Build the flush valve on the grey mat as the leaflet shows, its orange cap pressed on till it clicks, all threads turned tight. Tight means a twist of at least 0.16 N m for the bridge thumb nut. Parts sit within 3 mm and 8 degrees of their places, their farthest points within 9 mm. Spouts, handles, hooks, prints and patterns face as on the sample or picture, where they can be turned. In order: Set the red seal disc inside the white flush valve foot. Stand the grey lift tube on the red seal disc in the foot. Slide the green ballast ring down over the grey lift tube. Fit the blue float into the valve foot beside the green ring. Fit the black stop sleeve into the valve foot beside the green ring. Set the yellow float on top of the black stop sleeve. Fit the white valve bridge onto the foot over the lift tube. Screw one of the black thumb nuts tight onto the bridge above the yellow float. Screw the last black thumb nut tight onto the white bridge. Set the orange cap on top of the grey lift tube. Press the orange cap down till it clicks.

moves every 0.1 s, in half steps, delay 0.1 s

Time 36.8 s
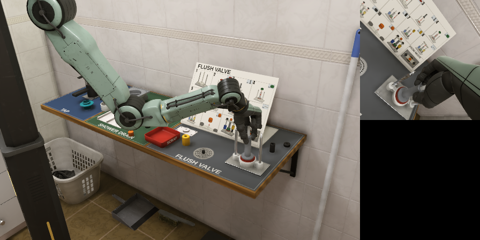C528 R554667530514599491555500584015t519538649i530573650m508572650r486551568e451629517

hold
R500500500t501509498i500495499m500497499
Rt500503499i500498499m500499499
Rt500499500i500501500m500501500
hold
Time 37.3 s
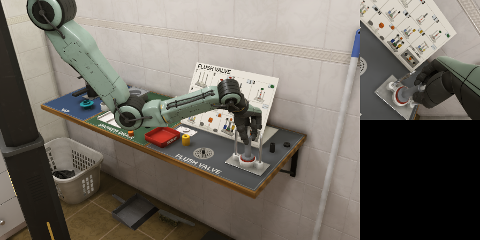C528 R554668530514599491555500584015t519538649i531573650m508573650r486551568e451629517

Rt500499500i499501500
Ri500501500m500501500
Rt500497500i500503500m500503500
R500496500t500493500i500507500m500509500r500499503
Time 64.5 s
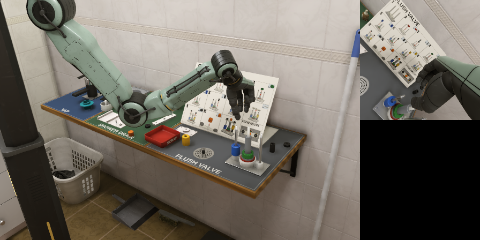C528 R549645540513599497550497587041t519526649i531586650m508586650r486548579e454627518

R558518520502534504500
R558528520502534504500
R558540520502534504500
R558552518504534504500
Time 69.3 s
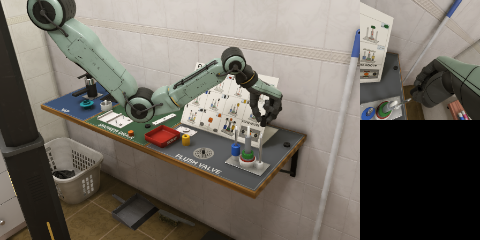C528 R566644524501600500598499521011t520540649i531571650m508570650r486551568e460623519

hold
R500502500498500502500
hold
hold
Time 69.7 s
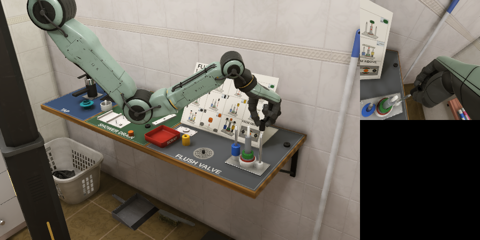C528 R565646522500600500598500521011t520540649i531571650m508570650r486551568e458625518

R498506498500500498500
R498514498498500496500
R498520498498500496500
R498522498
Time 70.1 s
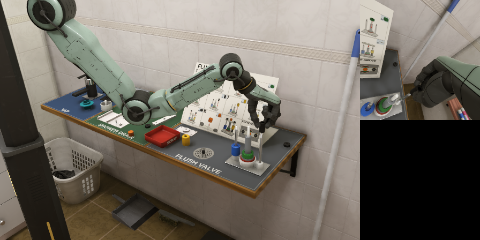C528 R565648522501600499598499521011t520540649i531571650m508570650r486551568e457625518

R498524498500500498500
R500524500
R500526500
R500528500
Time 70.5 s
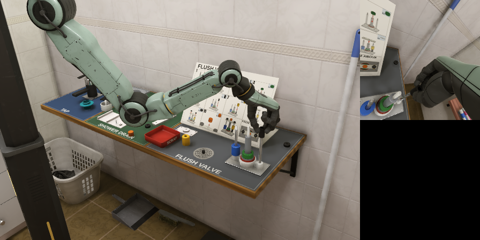C528 R565654522502600499598498521011t520540649i531571650m508570650r486551568e455627518

R500536500
R500546500
R500556500
R500560500
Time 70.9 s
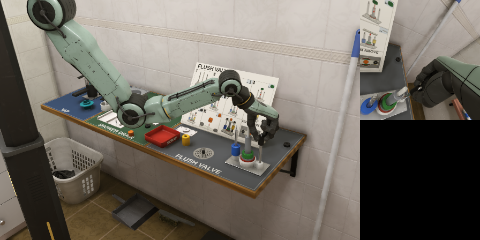C528 R565663522502600499598498521011t520540649i531571650m508570650r486551568e453628518

R500562500
R500560500
R500550500
R500538500
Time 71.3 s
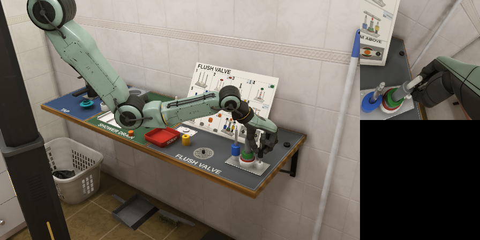C528 R565677522502600499598498521011t520540649i531571650m508570650r486551568e450630519

R500526500
R500516500
R500508500
hold
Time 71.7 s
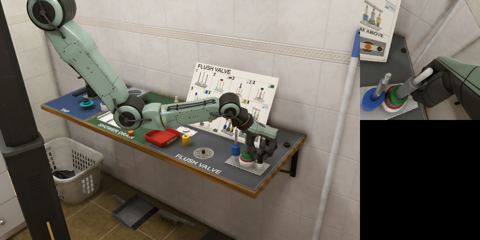C528 R565682522502600499598498521011t520540649i531571650m508570650r486551568e449630519

hold
Rt500508498i499496499m499495498r500501500
R500502500t500503499i500499499m500498499r500501500
Rt500499500i500501500m500501500r500499500
Rr500499500
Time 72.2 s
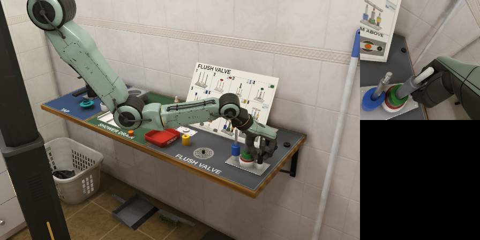C528 R565682522503600499598498521013t520539649i531571650m508570650r486552568e449630519

Rt500499500i500501500m500501500
Ri500501500m500501500
Rt500497500i500503500m500503500
R500496500t500493500i500507500m500510500r500499503
R500484500t499490500i500509500m500512500r500499506
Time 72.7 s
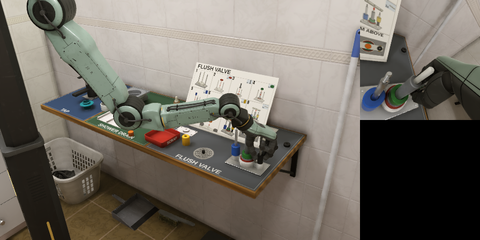C528 R565682522502600499598498521018t520536649i531574650m508573650r486551568e449630519

R500464500t499490500i500511500m500512500r500499506
R500438500t499490500i499511500m500510500r500499507
R500418500t500490500i499511500m500510500r500499506
R500404500t500493500r500499505
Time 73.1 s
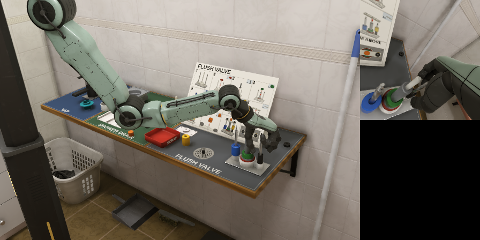C528 R565672522503600499598498520045t519524649i531588650m508588650r486549576e450630519

R500398500t500497500
R498396502
R485410510500498502500
R459444530500494502500
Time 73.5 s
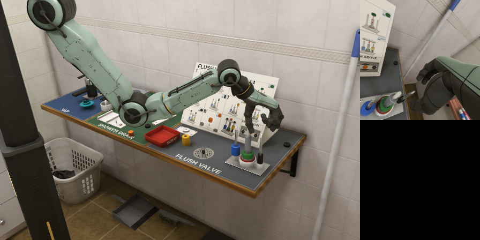C528 R564650522503600499598497521055t519519649i530593650m508594650r486548579e454627518

R433482551500490502500
R420510559500488502500
R418524559500486502500
R420530561500486504500
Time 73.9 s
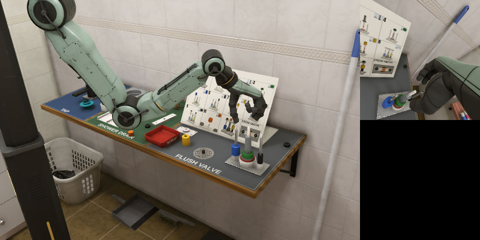C528 R549647533503600499596498528055t519519649i530593650m508594650r486548579e447631521

R420532561502488504500
R418534559502488502500
R418532559500488502500
R420530559500488502500
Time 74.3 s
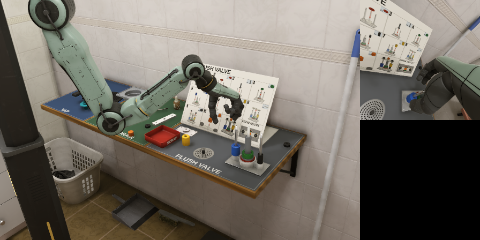C528 R531653546502600499593498537055t519519649i530593650m508594650r486548579e431638525

R422532559500488502500
R422534559502488504500
R422536559502488504500
R424540556500488502500
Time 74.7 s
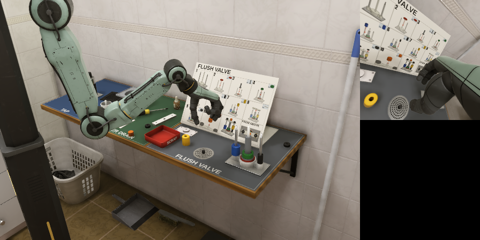C528 R514661559501600500589499545055t519519649i530593650m508594650r486548579e415642526

R427546552500490502500
R436552545502490502500
R451552535502490502500
R470540523
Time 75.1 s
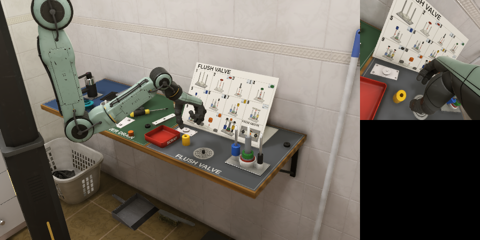C528 R498671570500600499585500552055t519519649i530593650m508594650r486548579e401643523

R485524512502496500500
R492512505
hold
hold
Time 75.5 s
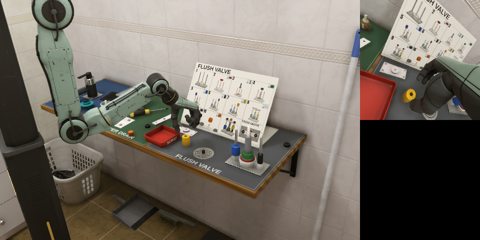C528 R495676573500600500584500554055t519519649i530593650m508594650r486548579e396643521

hold
R502512500t500504500i500498500m500497500
R502526500t500506500i500495500m500494500
R502536500t500506500
R500538500t500505500i500495500m500494500
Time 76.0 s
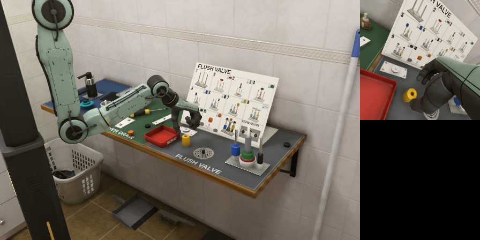C528 R495679573500600500584500554049t519522649i530591650m508591650r486548579e395643521

R500536500t500504500i500495500m500494500
R500532500t500504500m500494500
R500524498t500504500i500495500m500494500
R498514498t500504500i500496500m500494500
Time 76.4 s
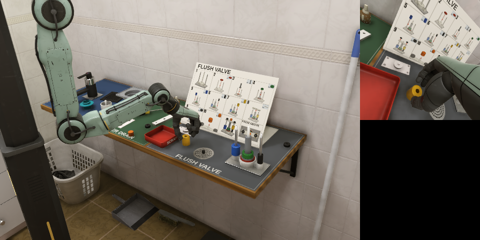C528 R495687573500600500584500554037t519528649i530585650m508583650r486548579e394643520

R500506500t500504500i500495500m500494500
Rt500505500i500495500m500494500
Rt500500499i500495500m500499499
Ri500495500
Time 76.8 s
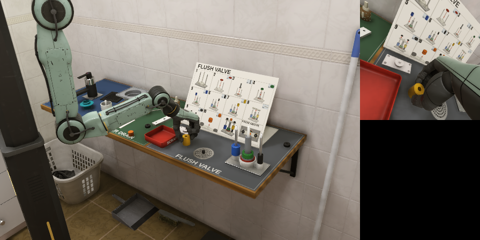C528 R495689573500600500584500554028t520531649i530579650m508577651r486548579e394643520

Rt500506499i500499500m500496499
Rt501512498i500499499m500494498r500501497
Rt501510499i500500499m500495499r500500496
Rt501509498i500498499
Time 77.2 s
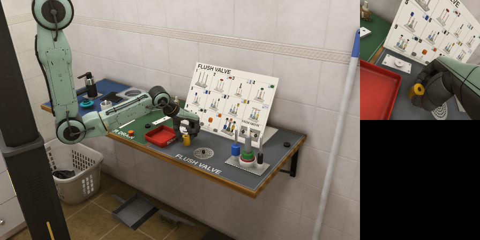C528 R495689573500600500584500554026t520531649i531578650m509576650r486548579e394643520

R500498500t500509498i499496499m499494498r500500497
R500488500r500500497
R502472498t500509498r500500497
R513446491t501510498r500501497
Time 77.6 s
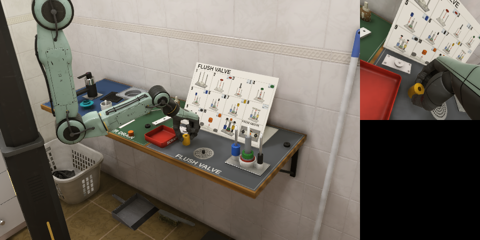C528 R495688573500600500584500554026t520532649i530578650m508576650r486549574e394643520

R526428483r500501497
R545424469498500502500r500501497
R560430457t501511498i500495499m500493498r500501497
R567432453t501512497m500492497
